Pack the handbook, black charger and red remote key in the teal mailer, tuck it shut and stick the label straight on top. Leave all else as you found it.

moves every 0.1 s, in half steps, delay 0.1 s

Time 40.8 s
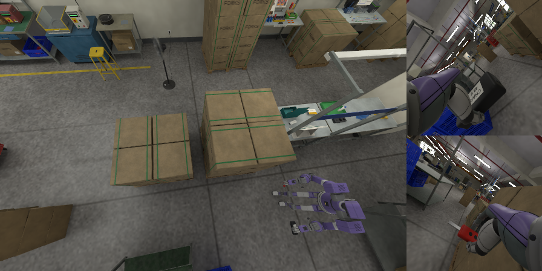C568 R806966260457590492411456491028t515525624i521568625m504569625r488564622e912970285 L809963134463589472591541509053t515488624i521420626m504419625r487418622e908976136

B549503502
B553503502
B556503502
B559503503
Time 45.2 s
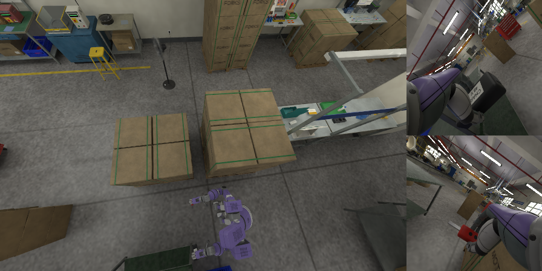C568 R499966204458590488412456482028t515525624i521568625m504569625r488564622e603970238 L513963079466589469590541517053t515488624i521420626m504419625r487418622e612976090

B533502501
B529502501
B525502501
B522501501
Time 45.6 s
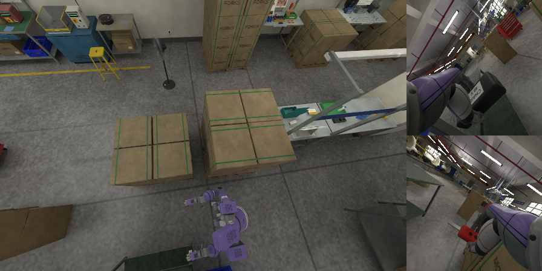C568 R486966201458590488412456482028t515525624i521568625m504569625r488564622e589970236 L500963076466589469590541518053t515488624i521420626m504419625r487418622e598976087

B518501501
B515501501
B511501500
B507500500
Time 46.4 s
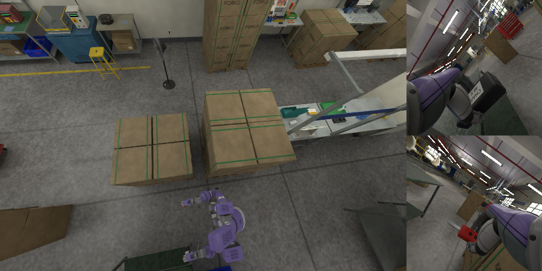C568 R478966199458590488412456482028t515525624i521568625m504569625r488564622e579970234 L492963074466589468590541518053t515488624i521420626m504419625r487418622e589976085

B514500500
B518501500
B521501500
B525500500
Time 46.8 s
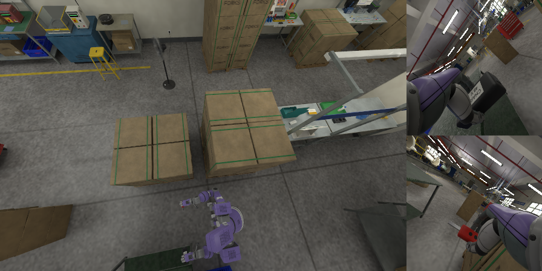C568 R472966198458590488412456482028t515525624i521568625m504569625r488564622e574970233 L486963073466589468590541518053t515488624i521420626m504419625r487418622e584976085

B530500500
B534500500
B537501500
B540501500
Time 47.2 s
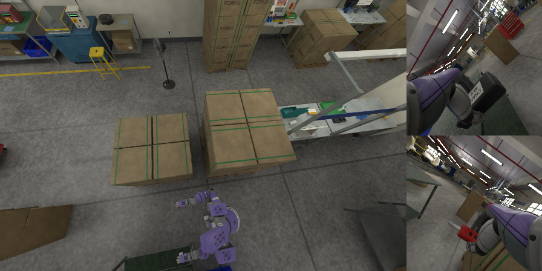C568 R459966197458590488412456482028t515525624i521568625m504569625r488564622e563970231 L474963071466589468590541518053t515488624i521420626m504419625r487418622e573976083

B543501499
Rt500508498m499498500r500498499 B547500499
B551500500
B555501500
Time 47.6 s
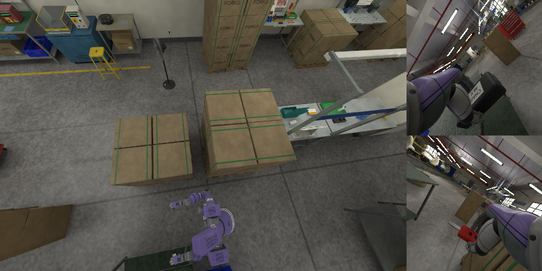C568 R442965194458590488412456482028t515525624i521568625m504569625r488564621e546970229 L456963069466589468590541518053t515488624i521420626m504419625r487418622e555976080

B557501500
B560501499
B561501500
B564501500
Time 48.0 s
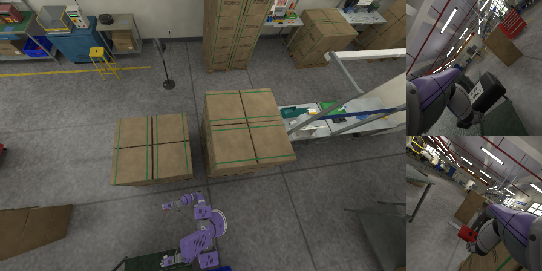C568 R418966190458590488412456482028t515525624i521568625m503569625r488564621e523970225 L432963065466589469590541518053t515488624i521420626m504419625r487418622e532976077

B568501500
B569501499
B572501499
B572501499
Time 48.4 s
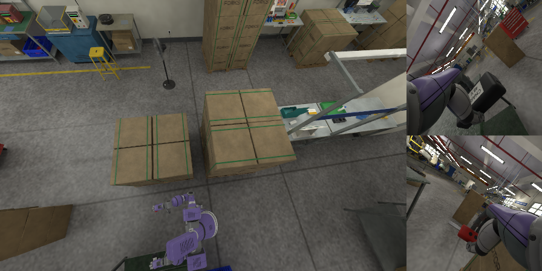C568 R394966187458590488412456482028t515525624i521568625m503569625r488564621e496970221 L408963061466589469590541517053t515488624i521420626m504419625r487418622e505976073

B574501500
B577501500
B577501500
Rt499508498m501497499r500499500 B580501499
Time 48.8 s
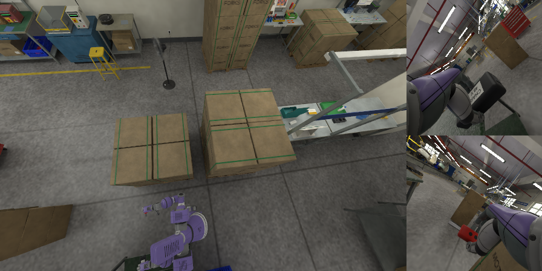C568 R360966182458590488412456482028t515525624i521568625m503569625r488564621e466970217 L374963056466589469590541517053t515488624i521420626m504419625r487418622e475976068

B579501499
B579501499
B581501500
B581501500
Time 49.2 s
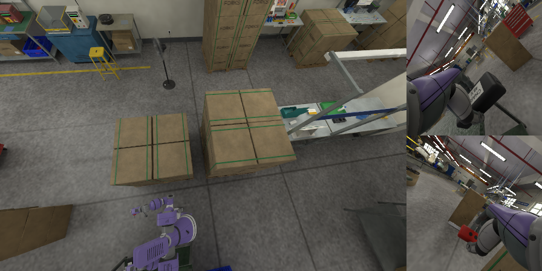C568 R328966177458590488412456483028t515525624i521568625m504569625r487564621e434970212 L342963052466589469590541517053t515488624i521420626m504419625r487418622e443976063

B581501500
B581501499
B580501499
B578501499
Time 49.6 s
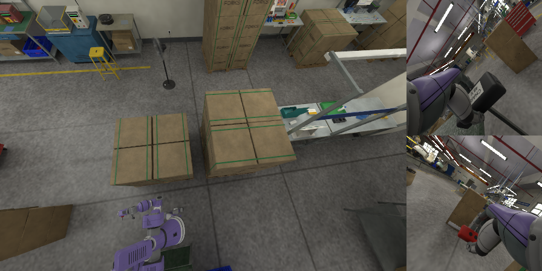C568 R295966173458590489412456483028t515525624i521568625m504569625r487564621e401970207 L308963047466589469590541517053t515488624i521420626m504419625r487418622e409976059

B578501500
B578501500
B577501500
B576501499
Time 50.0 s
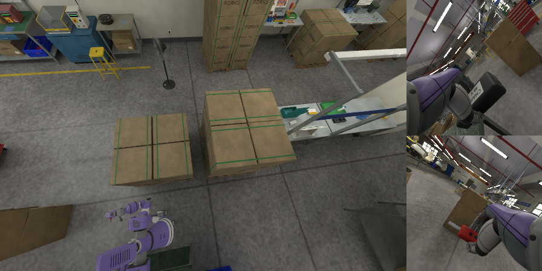C568 R263966168458590489412456483028t515525624i521568625m504569625r487564621e369970202 L277963043466589469590541517053t515488624i521420626m504419625r487418622e377976054

B573501499
B571501499
B568501500
B567501500
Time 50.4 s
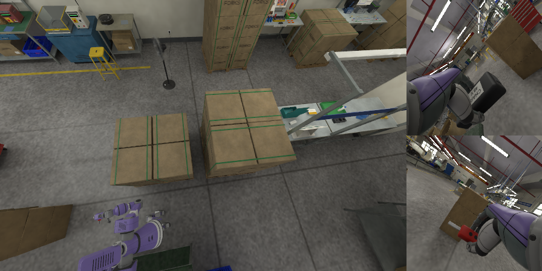C568 R233966164458590489412456483028t515525624i521568625m504569625r487564621e339970198 L247963039466589469590541517053t515488624i521420626m504419625r487418622e347976050

B565501500
B563501499
B561501499
B557501500
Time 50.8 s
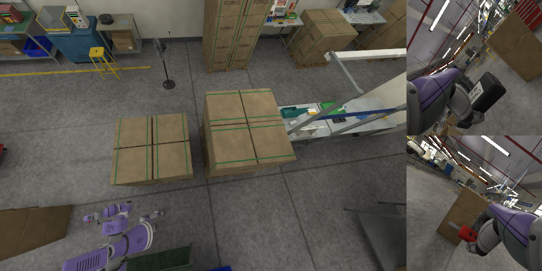C568 R207966161458590489412456483028t515525624i521568625m504569625r487564621e312970194 L220963035466589469590541517053t515488624i521420626m504419625r487418622e320976046

B555501500
B550501500
B548501499
B544500500
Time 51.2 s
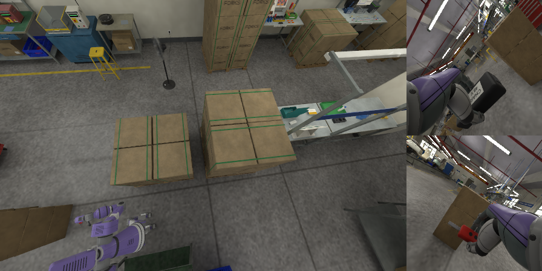C568 R186966157458590489412456483028t515525624i521568625m504569625r487564621e290970191 L199963032466589469590541517053t515488624i521420626m504419625r487418622e298976043

B541500500
B537500500
B534501499
B530501500
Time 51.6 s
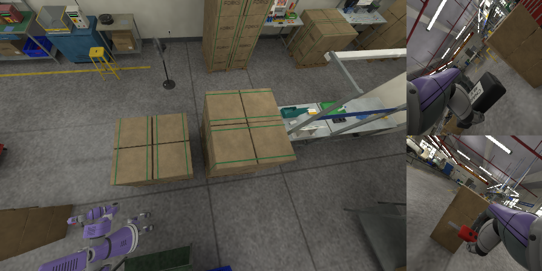C568 R169966156458590489412456483028t515525624i521568625m504569625r487564621e273970189 L182963030466589469590541517053t515488624i521420626m504419625r487418622e281976040

B526501500
Rt501508499 B522500500
B517500500
B513500500
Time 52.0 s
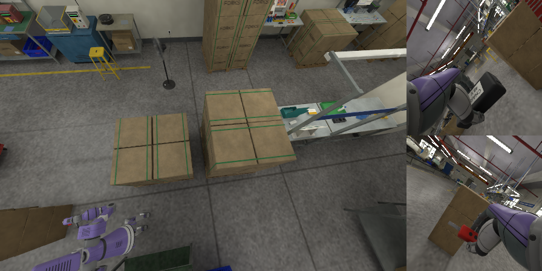C568 R159966154458590489412457483028t515525624i521568625m504569625r487564621e262970187 L172963028466589469590540517053t515488624i521420626m504419625r487418622e270976039

B510500500
B506500500
B503500499
B506501493
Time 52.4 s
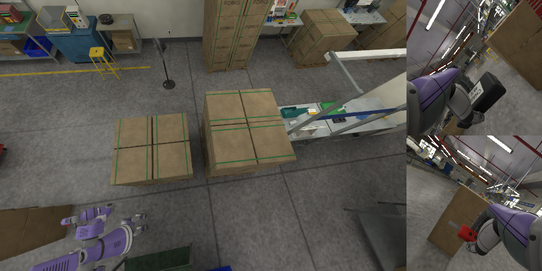C568 R155966153458590489412456483028t515525624i521568625m504569625r487564621e258970187 L168963028466589469590540517053t515488624i521420626m504419625r487418622e265976038

B513502484
B523503474
B531504465
B539505455
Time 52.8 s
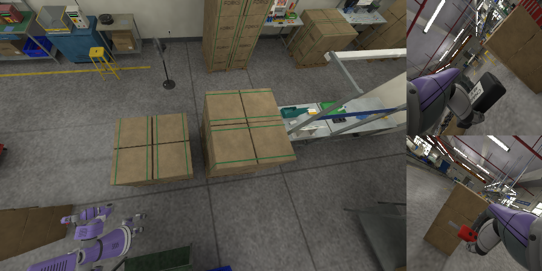C568 R153965158457590491411456488028t515525624i521568625m504569625r487564621e256970186 L159963032464589471591541512053t515488624i521420626m504419625r487418622e258976038

B546506447
B553506439
B559506433
B563506428
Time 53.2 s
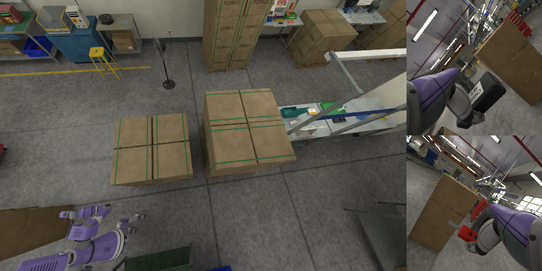C568 R143965174456590498410456502028t515525624i521568625m504569625r487564621e251970185 L130963048460589477591541498053t515488624i521420626m504419625r487418622e231976038

B569507421
B572507417
B574507415
B575506413
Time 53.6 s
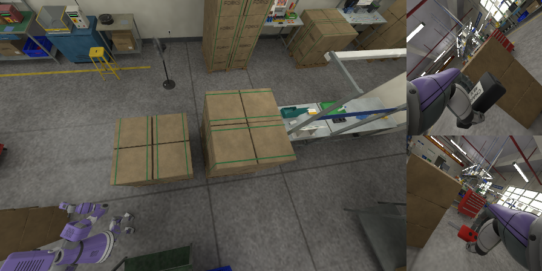C568 R134966198457590508413456522028t515525624i521568625m504569625r487564621e242970185 L093963079456589486589541477053t515488624i521420626m504419625r487418622e190976046

Lt501471494m501508499r499504499 B576506412
B575506413
Rt499509498 B574506416
B570506420
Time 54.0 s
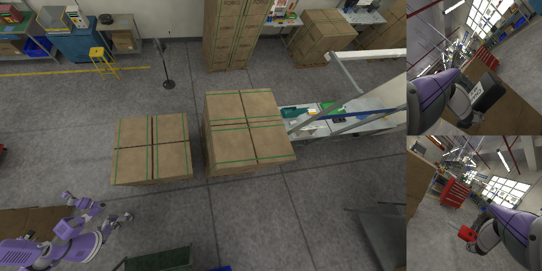C568 R130966227460590518421456543028t515525624i521568625m504569625r487564621e232970188 L061963122454589497580540456053t515488624i521420626m504419625r487418621e148976066

B566507424
B563507427
B556506436
B551505442
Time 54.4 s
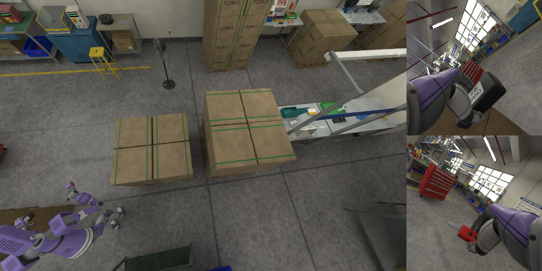C568 R133966252465590526432456559028t515525624i521568625m504569625r487564621e224970192 L043963164454589507569540440053t515488624i521420626m504419626r487418621e115976091

B544505449
B536505458
B528504466
B520503476
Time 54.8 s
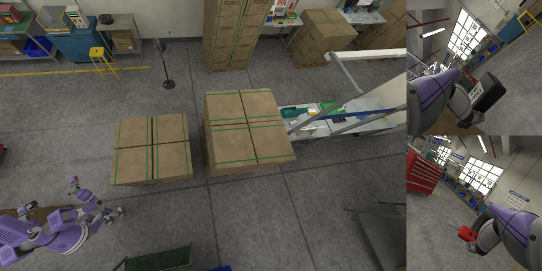C568 R138966268469590530440456567028t515525624i521568625m504569625r487564621e219970196 L037963193456589513560540431053t515488624i521420626m504419626r487418621e096976113

B512502486
hold
hold
hold
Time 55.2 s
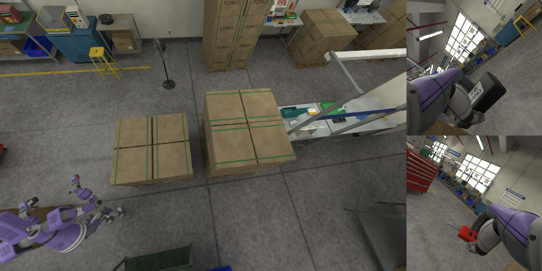C568 R140966272470590532443456570028t515525624i521568625m504569625r487564621e218970198 L036963200456589515558540429053t515488624i521420626m504419626r487418621e091976120

hold
hold
hold
hold
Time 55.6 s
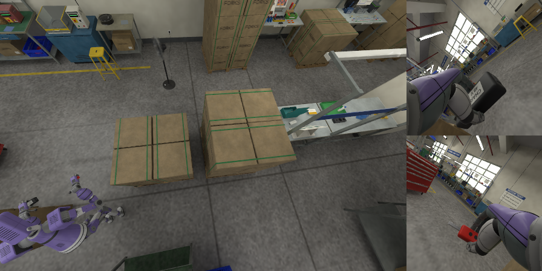C568 R140966271470590532443456569028t515525624i521568625m504569625r487564621e218970198 L036963200456589515558541429053t515488624i521420626m504419626r487418621e091976119

hold
B502499500
B507497500
B513495500
Rt501509498m499497499 B519492499
B525490499
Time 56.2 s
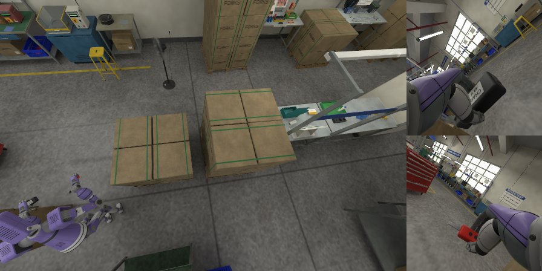C568 R139965273470590532443456569028t515525624i521568625m504569625r487564621e217970200 L035963202456589515558541429053t515488624i521420626m504419626r487418621e091976122

B531488499
B536486499
B540484499
B546481499
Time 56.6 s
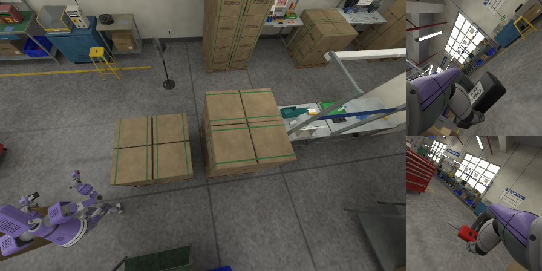C568 R136966286470590532443456570028t515525624i521568625m503569625r487563621e214970213 L032963215456589515557541429053t515488624i521420626m504419626r487418621e088976135

B551479498
B555478498
B558477498
Lt500472494r501504500 B562475498
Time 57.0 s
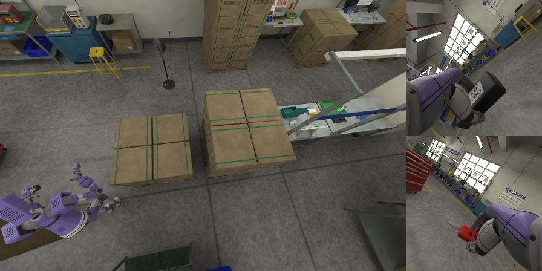C568 R132966308470590532443456570028t515525624i521568625m503569625r487563621e209970233 L028963237456589516557541429053t515488624i521420626m504419626r487418621e082976156

B564474498
B569473498
B569473498
B570472498
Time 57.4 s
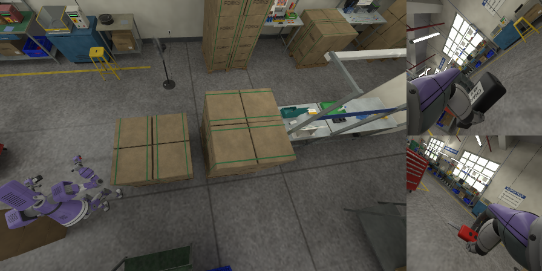C568 R126966336470590532444456570028t515525624i521568625m503569625r487563621e203970261 L021963265456589516557541428053t515488624i521420626m504419626r487417622e075976184

B572471498
B572470498
B572471497
B573471497
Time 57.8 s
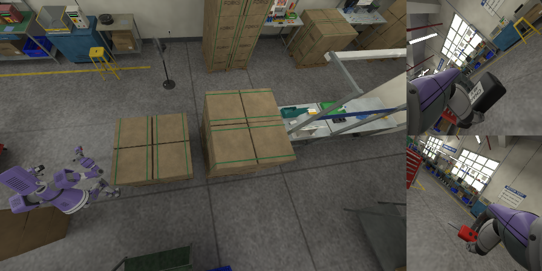C568 R120966366470590532444456571028t515525624i521568625m503569625r487563621e196970291 L014963297457589516556541428053t515488624i521420626m504419626r487417622e068976215

B570472498
B569472498
Rt499509498m501497499 B567473498
B563475498
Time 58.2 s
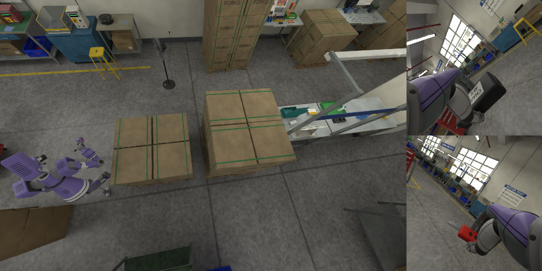C568 R113966397471590532445456571028t515525624i521568625m503569625r487563621e190970322 L008963328457589516556541428053t515488624i521420626m504419626r487417622e061976247

B560476498
B558477498
B554478498
B550480499
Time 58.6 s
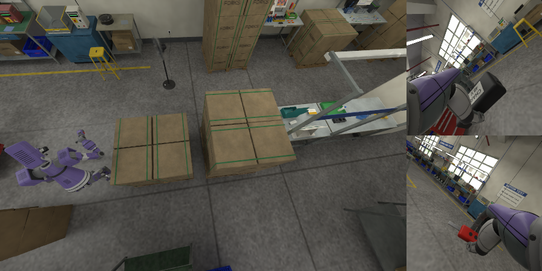C568 R108966424471590533445456571028t515525624i521568625m504569625r487563621e184970348 L002963356457589516555541427053t515488624i521420626m504419626r487417622e055976274

B545482499
B540484499
B535486499
B529488499
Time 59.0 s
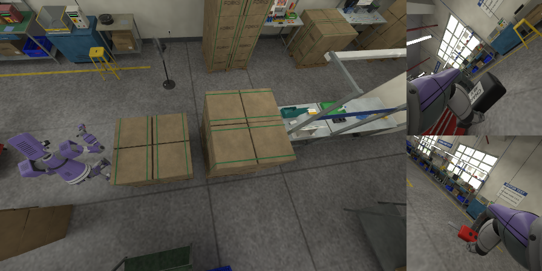C568 R105966442471590533445456571028t515525624i521568625m504569625r487563621e180970368 L000963374457589517555540427053t515488624i521420626m504419626r487417622e051976294

B524490499
B518493499
B512495500
B506498500
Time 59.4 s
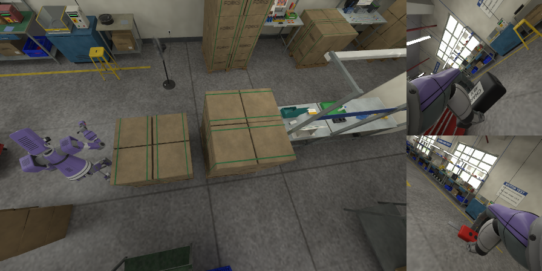C568 R102966456471590533445456572028t515525624i521568625m504569625r487563621e178970379 L000963388457589517555540427053t515488624i521420626m504419626r487417622e048976306

hold
hold
hold
hold
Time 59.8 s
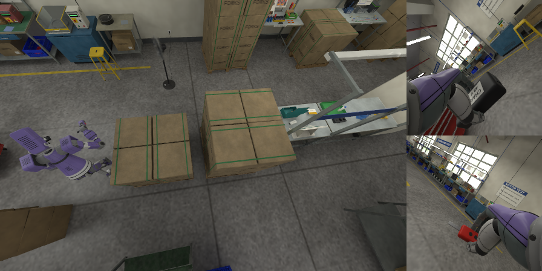C568 R102966457471590533445456572028t515525624i521568625m504569625r487563621e177970380 L000963389457589517555541427053t515488624i521420626m504419626r487417622e048976307

hold
B501500499
B504501497
B507502494
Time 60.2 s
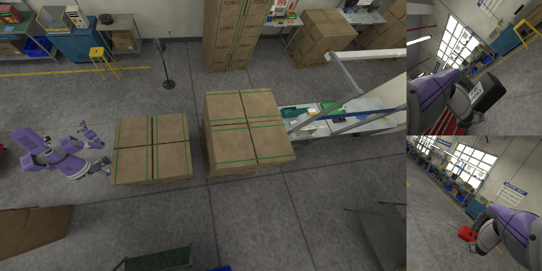C568 R102966457471590533446456572028t515525624i521568625m504569625r487563621e177970380 L000963389457589517555541427053t515488624i521420626m504419626r487417622e048976307

B512502491
Rt501509498 B515503489
B519504486
B522505483
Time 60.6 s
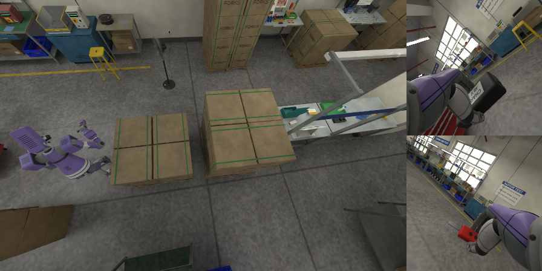C568 R102966460472590534447456573028t515525624i521568625m504569625r487563621e176970382 L000963395457589518553541426053t515488624i521420626m504419626r487417622e044976312

B527505480
B530506477
B534506475
B537507472
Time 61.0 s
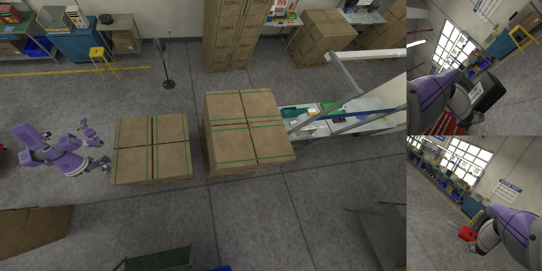C568 R102966468474590535451456576028t515525624i521568625m504569625r487563621e171970386 L000963409458589520549541423053t515488624i521420626m504419626r487417622e037976323

B540507470
B543508467
B546509464
Lt501472494m500508498 B549509463
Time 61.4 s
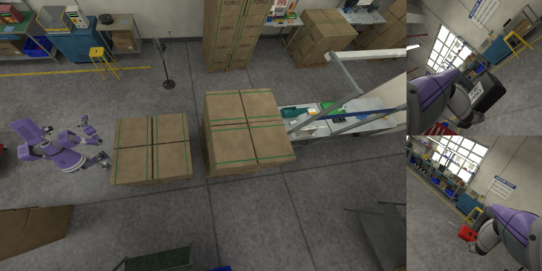C568 R104965481477590537458456579028t515525624i521568625m504569625r487563621e165970393 L000963431460589524542541419053t515488624i521420626m504419626r487417622e026976342

B552509461
B556509458
B557510456
B561511454
